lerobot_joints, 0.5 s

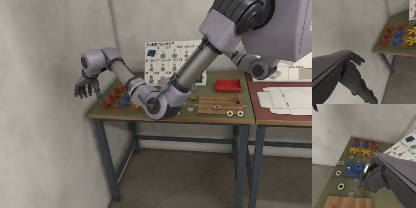R joints 17 -2 96 26 -88 -7, 529 -150 941, -21 33 -92, 93 35 -9, 0, tips 14 37 124, 21 58 126, 5 45 63, -12 42 56, -28 39 51. L joints 25 25 92 25 -80 1, 592 425 1026, 0 0 -100, -100 0 0, 96, tips 15 12 123, 26 -105 124, 5 -106 125, -16 -106 122, -40 -102 103. Torso joints 553. Base. Camera -353 819 1494, 70 -54 -47, -65 -75 -10
{"right_j1.pos": 17.1, "right_j2.pos": -2.2, "right_j3.pos": 96.4, "right_j4.pos": 26.3, "right_j5.pos": -87.5, "right_j6.pos": -6.7, "right_grip.pos": 0, "right_thumb_x.pos": 14.1, "right_thumb_y.pos": 37.4, "right_thumb_z.pos": 124.1, "right_index_x.pos": 21.4, "right_index_y.pos": 58.0, "right_index_z.pos": 125.5, "right_middle_x.pos": 5.0, "right_middle_y.pos": 44.9, "right_middle_z.pos": 63.1, "right_ring_x.pos": -11.7, "right_ring_y.pos": 42.1, "right_ring_z.pos": 56.4, "right_little_x.pos": -27.6, "right_little_y.pos": 39.4, "right_little_z.pos": 51.0, "left_j1.pos": 25.0, "left_j2.pos": 25.0, "left_j3.pos": 92.1, "left_j4.pos": 24.8, "left_j5.pos": -79.8, "left_j6.pos": 0.9, "left_grip.pos": 100, "left_thumb_x.pos": 15.0, "left_thumb_y.pos": 12.0, "left_thumb_z.pos": 123.1, "left_index_x.pos": 25.9, "left_index_y.pos": -105.4, "left_index_z.pos": 124.4, "left_middle_x.pos": 5.0, "left_middle_y.pos": -106.2, "left_middle_z.pos": 125.3, "left_ring_x.pos": -16.1, "left_ring_y.pos": -106.3, "left_ring_z.pos": 121.7, "left_little_x.pos": -39.7, "left_little_y.pos": -102.0, "left_little_z.pos": 103.2, "t1.pos": 552.6, "forward.pos": 0.0, "left.pos": 0.0, "turn_left.pos": 0.0}

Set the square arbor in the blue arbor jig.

{"right_j1.pos": 32.5, "right_j2.pos": -11.7, "right_j3.pos": 71.9, "right_j4.pos": 16.9, "right_j5.pos": -77.6, "right_j6.pos": -7.6, "right_grip.pos": 0, "right_thumb_x.pos": 17.1, "right_thumb_y.pos": 50.0, "right_thumb_z.pos": 120.1, "right_index_x.pos": 20.4, "right_index_y.pos": 45.0, "right_index_z.pos": 120.5, "right_middle_x.pos": 5.0, "right_middle_y.pos": 44.9, "right_middle_z.pos": 63.0, "right_ring_x.pos": -11.6, "right_ring_y.pos": 42.2, "right_ring_z.pos": 56.3, "right_little_x.pos": -27.3, "right_little_y.pos": 39.5, "right_little_z.pos": 50.9, "left_j1.pos": 24.9, "left_j2.pos": 25.1, "left_j3.pos": 92.1, "left_j4.pos": 24.9, "left_j5.pos": -79.9, "left_j6.pos": 0.9, "left_grip.pos": 100, "left_thumb_x.pos": 15.0, "left_thumb_y.pos": 12.0, "left_thumb_z.pos": 123.1, "left_index_x.pos": 25.9, "left_index_y.pos": -105.4, "left_index_z.pos": 124.4, "left_middle_x.pos": 5.0, "left_middle_y.pos": -106.2, "left_middle_z.pos": 125.3, "left_ring_x.pos": -16.1, "left_ring_y.pos": -106.3, "left_ring_z.pos": 121.7, "left_little_x.pos": -39.7, "left_little_y.pos": -102.0, "left_little_z.pos": 103.2, "t1.pos": 552.6, "forward.pos": -0.1, "left.pos": -0.1, "turn_left.pos": 0.0}
